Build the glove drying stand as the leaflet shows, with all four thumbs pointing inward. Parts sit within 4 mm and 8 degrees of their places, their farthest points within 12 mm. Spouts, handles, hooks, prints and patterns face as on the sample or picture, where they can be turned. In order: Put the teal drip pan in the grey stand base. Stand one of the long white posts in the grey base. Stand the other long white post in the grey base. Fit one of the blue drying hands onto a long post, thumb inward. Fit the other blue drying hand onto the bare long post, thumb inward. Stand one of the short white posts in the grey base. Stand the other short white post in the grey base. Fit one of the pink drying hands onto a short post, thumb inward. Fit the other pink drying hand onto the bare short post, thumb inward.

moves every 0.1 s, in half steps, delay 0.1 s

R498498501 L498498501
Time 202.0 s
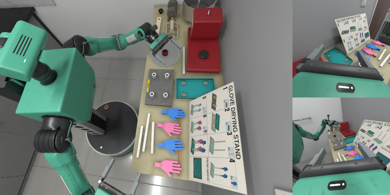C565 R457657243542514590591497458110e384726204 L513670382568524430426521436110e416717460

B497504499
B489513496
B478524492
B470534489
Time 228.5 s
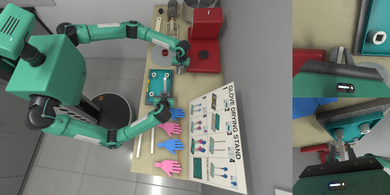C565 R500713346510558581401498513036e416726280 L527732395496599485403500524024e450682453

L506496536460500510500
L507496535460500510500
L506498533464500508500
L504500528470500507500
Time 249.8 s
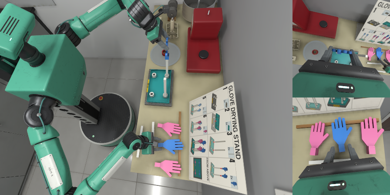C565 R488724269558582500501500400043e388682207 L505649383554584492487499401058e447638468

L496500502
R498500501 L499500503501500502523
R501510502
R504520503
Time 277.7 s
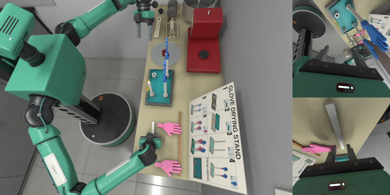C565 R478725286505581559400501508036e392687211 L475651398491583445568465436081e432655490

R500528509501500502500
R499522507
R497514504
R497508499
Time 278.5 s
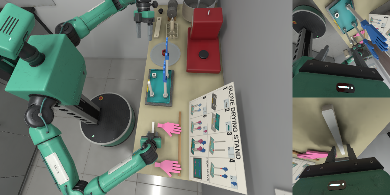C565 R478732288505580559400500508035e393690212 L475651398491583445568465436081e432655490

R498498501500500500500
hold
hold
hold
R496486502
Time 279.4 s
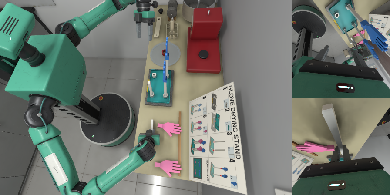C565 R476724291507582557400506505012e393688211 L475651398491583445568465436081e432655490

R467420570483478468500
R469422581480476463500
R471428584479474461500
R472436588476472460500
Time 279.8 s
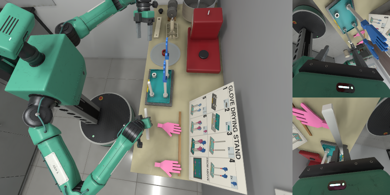C565 R470708307520585548406530486012e398684212 L475651398491583445568465436081e432655490

R476444590472470461500
R481450592470470462500
R485456594469470460500
R491462596466470459500
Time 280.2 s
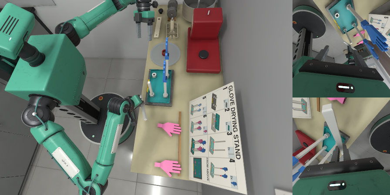C565 R465696326536586536423549458012e414682223 L475651398491583445568465436081e432655490

R496468598463470461500e599464603
R500476598460472465500e595454612
R506482599459472466500e585452620
R514490597457474466500e572452625
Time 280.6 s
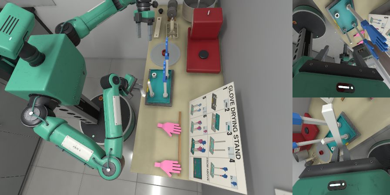C565 R465690348554582521450551430012e435674244 L475651398491583445568465436081e432655490

R521496598455476467500e563426621
R528506594454478470500e551406623
R536514592453480473500e537394628
R541524585455484476500e522422625
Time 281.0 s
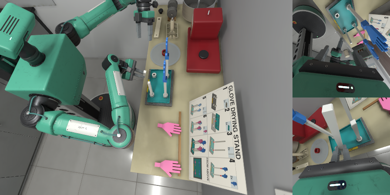C565 R471691369569572505475531408012e449659272 L475651398491583445568465436081e432655490

R544532574460486481500e509454613
R539536556467490486500e501462595
R533534539476494490500e497470574
R520526521486498496500
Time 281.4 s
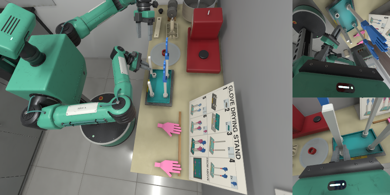C565 R480698384579561492486506401012e452645297 L475651398491583445568465436081e432656489

R509520509493498499500
R503510501
hold
hold
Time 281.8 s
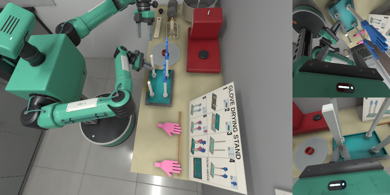C565 R482702387579560490487501401012e451644304 L475651398491583445568465436081e432655489

R497498499
hold
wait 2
R496500497
R496504497
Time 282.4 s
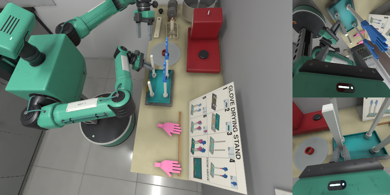C565 R482702387579560490487501401012e451644304 L475651398491583445568465436081e432655489

R497508499500502500500
R497508499
R496508497
R496508497
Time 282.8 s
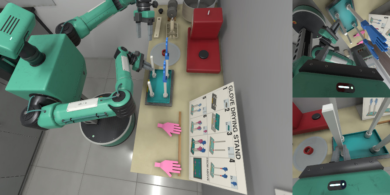C565 R482704387579560490486501401012e451645304 L475651398491583445568465436081e432655489

R499510498502500499500
R499510498
R497510499
R497512499
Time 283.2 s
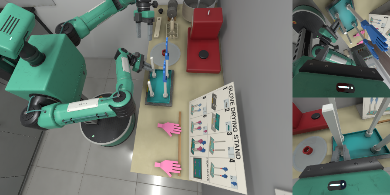C565 R482706387580559490486502401012e452646304 L475651398491583445568465436081e432655489

R497516499
R497518499
R497520499
R499522498
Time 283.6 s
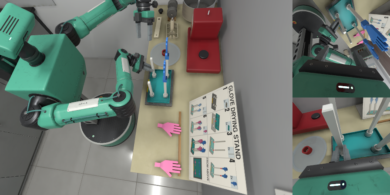C565 R482707387581558490486502401012e452647305 L475651398491583445568465436081e432656489

R499522498
R499522498
R498522501
R498522501
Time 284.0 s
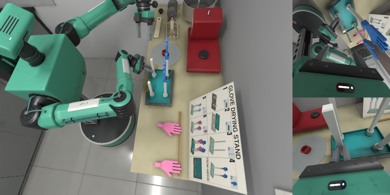C565 R482710387580558490486502401012e452649305 L475651398491583445568465436081e432656489

R497522499
R499522498
R499522498
R497522499
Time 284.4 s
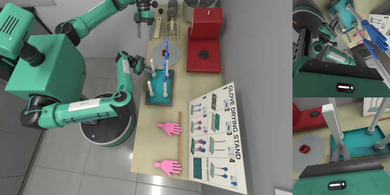C565 R482712387580558490486502401012e451650306 L475651398491583445568465436081e432656489

R497524499
R497528499
R499534498
R499500498501500502500
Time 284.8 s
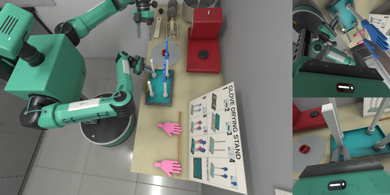C565 R482712387581557489486502401012e451651306 L474651398491583445568465436081e432656489

R499500498501500506500
hold
hold
hold
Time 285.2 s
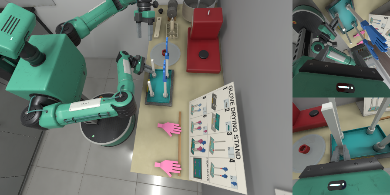C565 R482712387580559489486502401012e452651306 L475651398491583445568465436081e432656489

hold
hold
R496500497499500503524
hold
hold
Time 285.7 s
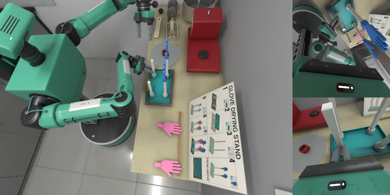C565 R482713387580559490486502401020e452651306 L475651398491583445568465436081e432655489

hold
R495496498
R486490496
R475484487499498503500
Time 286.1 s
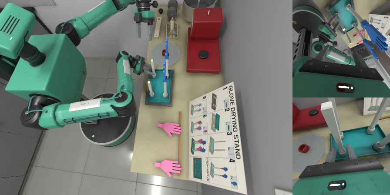C565 R482713387580560489486501401036e452651305 L475651398491583445568465436081e432655489

R462484459497496504500
R455490429495496507500
R456498401492496511500
R461504387491496514508e497482397
